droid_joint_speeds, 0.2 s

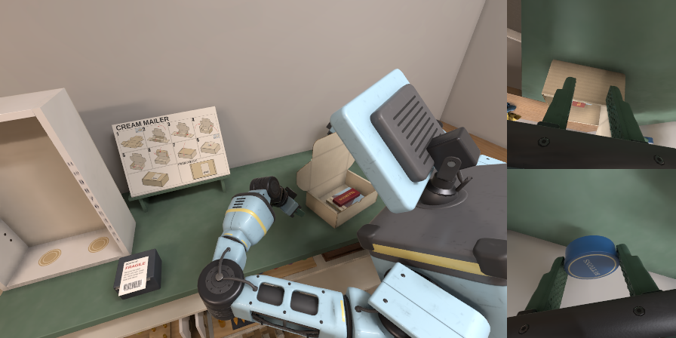R joints 126 50 -92 59 98 -65 -14, 712 -436 98, 45 17 -88, -36 93 0, 56. L joints 122 40 -85 105 114 -64 -39, 482 53 112, -11 -60 -79, 99 -17 0, 36. Torso joints 345. Base. Camera 71 545 753, 65 -50 -58, -65 -75 -8

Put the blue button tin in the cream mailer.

[0.38, 0.36, -0.08, 0.45, 0.11, -0.28, -0.04, 0.55, 0.08, 0.00, 0.04, 0.01, 0.03, -0.04, 0.03, 0.67, -0.031, 0.000, 0.000, 0.00]
